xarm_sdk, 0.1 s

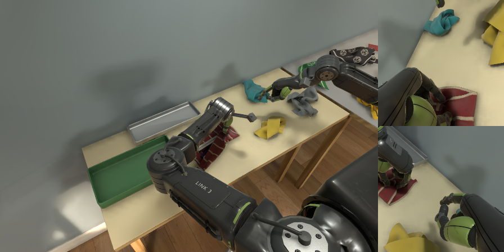R 466 -228 910, -4 14 -99, 97 26 -1, 0, tips 33 78 95, 29 110 121, 5 40 64, -10 38 59, -22 37 55. L 531 -48 812, 0 0 -100, -67 74 0, 9, tips 15 -29 124, 15 -64 125, 7 -44 74, -10 -41 66, -22 -39 60. Base. Camera 53 390 1515, 59 -32 -74, -50 -87 -2
right.set_servo_cartesian([465.9, -228.2, 909.5, -179.7, -8.2, 105.0])
right.set_gripper_position(0)
right.move_thumb(32.7, 77.7, 94.7)
right.move_index(28.7, 110.0, 121.2)
right.move_middle(5.4, 40.0, 64.1)
right.move_ring(-10.0, 37.5, 58.5)
right.move_little(-22.2, 37.0, 54.6)
left.set_servo_cartesian([530.8, -47.7, 811.8, 179.8, 0.2, -137.9])
left.set_gripper_position(83)
left.move_thumb(15.2, -29.3, 124.1)
left.move_index(15.5, -63.7, 125.3)
left.move_middle(6.6, -43.9, 73.7)
left.move_ring(-10.1, -40.6, 65.7)
left.move_little(-21.6, -39.1, 59.5)
base.move(0.0, 0.0, 0.0)

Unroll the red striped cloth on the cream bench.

right.move_thumb(32.7, 77.6, 94.7)
right.move_index(28.8, 110.3, 121.2)
right.move_middle(5.3, 40.0, 64.0)
right.move_ring(-10.2, 37.5, 59.1)
right.move_little(-22.1, 37.4, 54.6)
left.set_servo_cartesian([530.0, -47.1, 811.6, 179.8, 0.2, -138.0])
left.set_gripper_position(40)
left.move_thumb(15.2, -33.3, 124.1)
left.move_index(15.4, -61.2, 125.0)
left.move_middle(6.6, -43.9, 73.8)
left.move_ring(-10.1, -40.7, 65.9)
left.move_little(-20.9, -39.1, 58.8)
base.move(0.0, 0.1, 0.0)
